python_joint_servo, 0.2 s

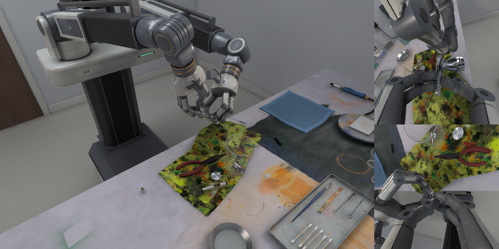R joints -8 98 252 18 -99 105, 693 0 145, -7 30 -95, -9 -95 -30, 0, tips 0 -2 144, 12 6 147, -12 3 146. L joints 4 86 171 52 -72 -23, 719 35 100, 32 -73 -60, -91 -6 -42, 4, tips 0 15 130, 12 -7 131, -12 -7 131. Torso joints 596. Camera 1149 -351 543, -65 44 -62, 59 81 -3
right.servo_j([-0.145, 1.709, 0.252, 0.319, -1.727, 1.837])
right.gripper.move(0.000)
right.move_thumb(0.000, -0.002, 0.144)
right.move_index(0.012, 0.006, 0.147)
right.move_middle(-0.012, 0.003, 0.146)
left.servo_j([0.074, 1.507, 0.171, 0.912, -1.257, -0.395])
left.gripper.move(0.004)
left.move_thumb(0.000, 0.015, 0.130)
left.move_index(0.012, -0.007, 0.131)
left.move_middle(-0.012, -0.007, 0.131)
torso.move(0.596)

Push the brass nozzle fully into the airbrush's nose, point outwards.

right.servo_j([-0.141, 1.711, 0.252, 0.321, -1.731, 1.834])
right.move_thumb(0.000, 0.007, 0.139)
right.move_index(0.012, -0.005, 0.142)
right.move_middle(-0.012, -0.005, 0.142)
left.servo_j([0.072, 1.509, 0.170, 0.911, -1.257, -0.391])
left.gripper.move(0.000)
left.move_thumb(0.000, -0.004, 0.118)
left.move_index(0.012, 0.012, 0.114)
left.move_middle(-0.012, 0.009, 0.121)
